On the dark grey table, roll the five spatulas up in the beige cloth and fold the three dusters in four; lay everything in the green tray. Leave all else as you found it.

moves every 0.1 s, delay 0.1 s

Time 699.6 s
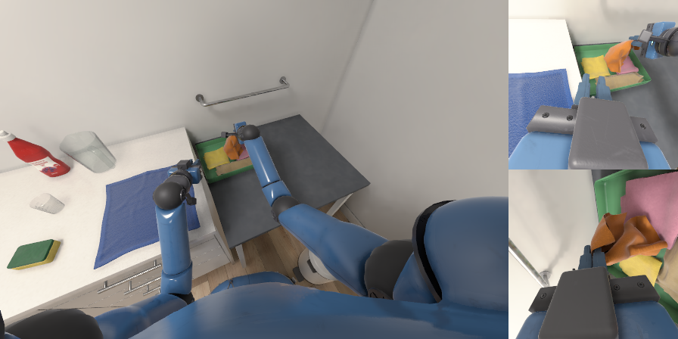C552 R478644426467557575523582448006e528631311 L443627360498546589600500503016e446654249 E490552

hold
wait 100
L500499500
R500496500e500496499 L500495500e500496500
R500489500e500490499 L500489500e500489500
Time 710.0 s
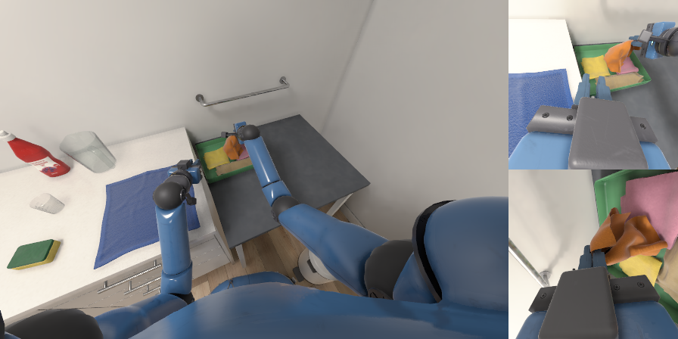C552 R478644426467557575523582448006e528631311 L443627360498546589600500503016e446654249 E490552

R500481499e500483499 L500482499e500483500
R500476499e500480500 L500477499e500480502
R500475499e500479500 L500475500e500479504
R500476500e500480500 L500476500e500479503
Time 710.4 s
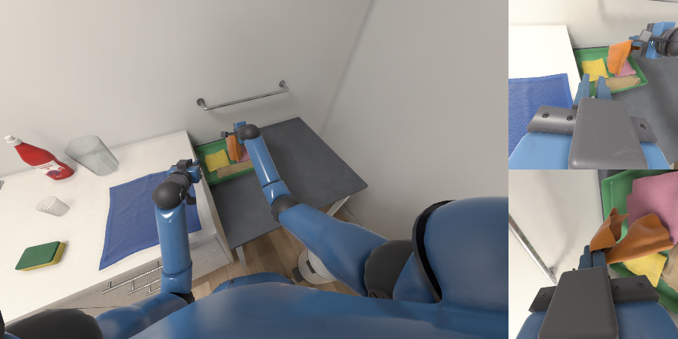C552 R478643426467557575523582448006e528631311 L443626360498546589600500503016e446654250 E490552

R500479500e500480500 L500479500e500480501
R500480500e500481500 L501480500e500480500
R500481500e500481499 L501481500e500480499
R500481500e500480499 L500481499e500480498
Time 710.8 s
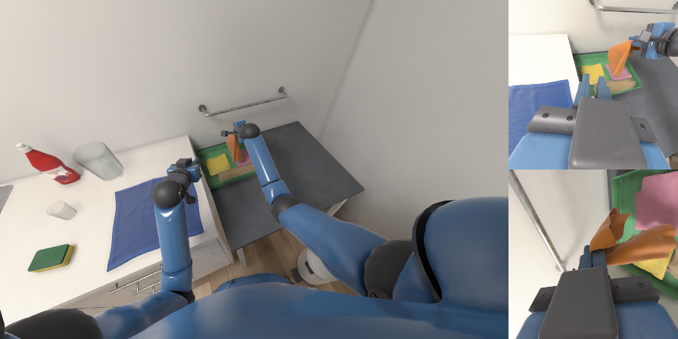C552 R478642426467557575523582447006e528631311 L443625360498546589600500503016e446653250 E490552

R501480500e500480499 L500481499e500480499
R501479500e500480500 L500479500e500480500
R500479500e500480499 L500479500e500480500
R500482500e500481499 L500482500e500480498
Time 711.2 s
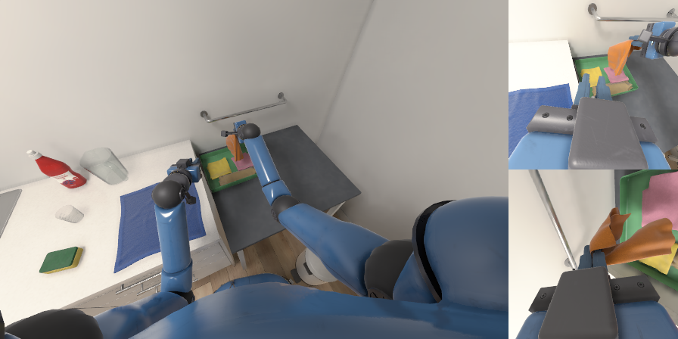C552 R478642426467557575523582448006e528631311 L443625360498546589600500503016e446653250 E490552

R500487500e500482498 L500487500e500481494
R500494499 Le500489495
L500499499
hold
